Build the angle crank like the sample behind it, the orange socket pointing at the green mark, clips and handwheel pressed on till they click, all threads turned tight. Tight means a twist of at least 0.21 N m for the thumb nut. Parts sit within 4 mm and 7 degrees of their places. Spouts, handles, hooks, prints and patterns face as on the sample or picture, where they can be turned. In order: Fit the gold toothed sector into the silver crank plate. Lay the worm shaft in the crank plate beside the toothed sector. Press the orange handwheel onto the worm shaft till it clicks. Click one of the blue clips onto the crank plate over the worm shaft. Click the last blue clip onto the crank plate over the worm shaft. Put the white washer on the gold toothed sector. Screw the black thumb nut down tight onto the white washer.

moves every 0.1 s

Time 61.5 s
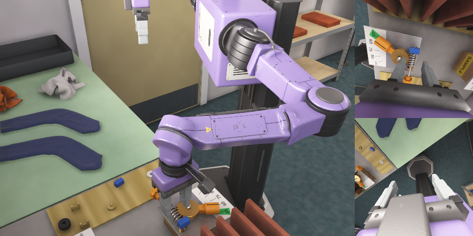C536 R473601496500600500483500599094e478546580 L497660379500600500418500443042e580604399

L450497553500495500500
L448500555500495500500
L448501555500495500500
L449501556501495500500
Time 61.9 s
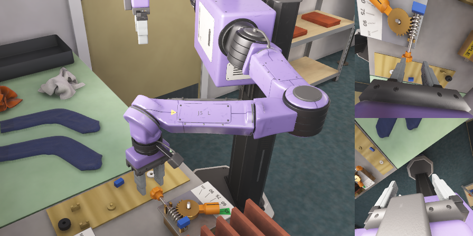C536 R473601496500600500483500599094e478546580 L481660396500600500421500439042e567601394

L449501556501495500500
L449502556501495500500
L449507555500495501500
L452515552500494501500
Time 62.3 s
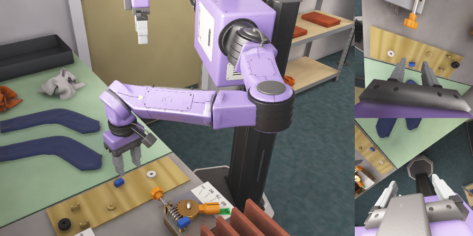C536 R473601496500600500483500599094e478546580 L465661414501600500425500434042e548597392

L462529541500494501500
L475541527500495501500
L487542514500496501500
L495535505
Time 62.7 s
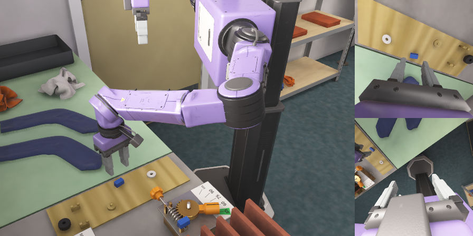C536 R473601496500600500483500599094e478546580 L457672423501600500428500430042e533596394

L499521501
hold
L500504500
hold
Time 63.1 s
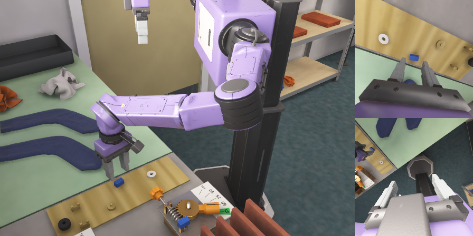C536 R473601496500600500483500599094e478546580 L457676423500600500429500430042e532597394

hold
hold
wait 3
L500506500500499500500
L500512499e497505500
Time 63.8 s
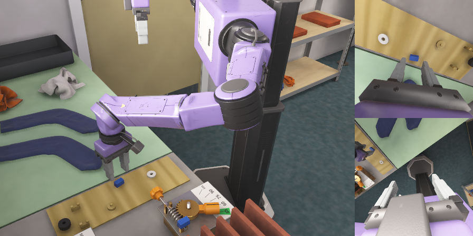C536 R473601496500600500483500599094e478546580 L457676423500600500429500430042e532597394

L501519499e496507502
L501522500e496509502
L501522500
L500519501
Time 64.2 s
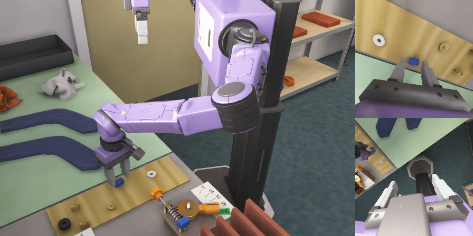C536 R473601496500600500483500599094e478547580 L457682422500600500429500429042e531599394

L500513500500500500500
hold
hold
L500501500500500500460
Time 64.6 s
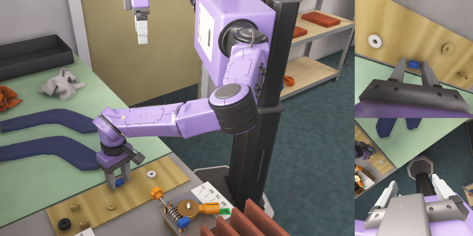C536 R473601496500600500483500599094e478547580 L457686422500600500429500429042e530600394

L500500500500500500460
L500500500500500500463
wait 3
L500494500
L500487500
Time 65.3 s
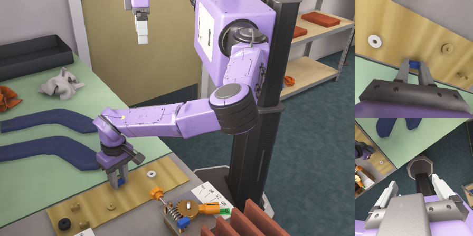C536 R473601496500600500483500599094e478547580 L457686422500600500429500429027e530600394

L500473501500501500500
L501460500500502500500
L502447498500503500500
L507441494500504499500
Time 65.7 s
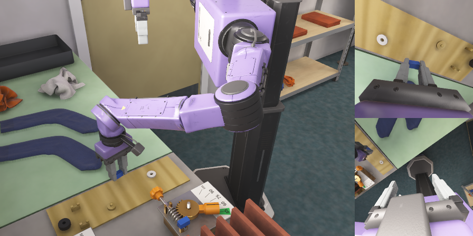C536 R473601496500600500483500599094e478547580 L457675422500600500428500430027e533597394

L517445484500505499500
L528454474500506499500
L539470464500506499500
L546483457500506500500
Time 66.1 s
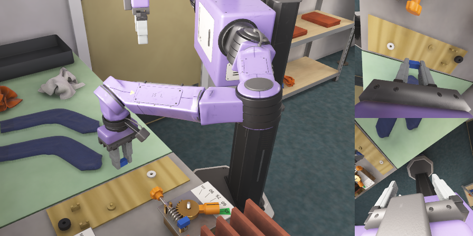C536 R473601496500600500483500599094e478547580 L464660416500600500425500434027e544595392

L549493454500506499500
L551498453500506499500
L551500452500506499500e556513508
L551501453500506499500e553513512
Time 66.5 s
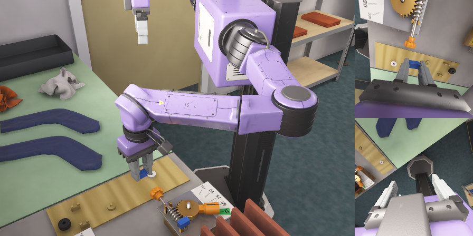C536 R473601496500600500483500599094e478547580 L479658401500600501420500439027e562600393

L548504455500506499500
L542507460499505500500
L529512472
L516515485499502500500
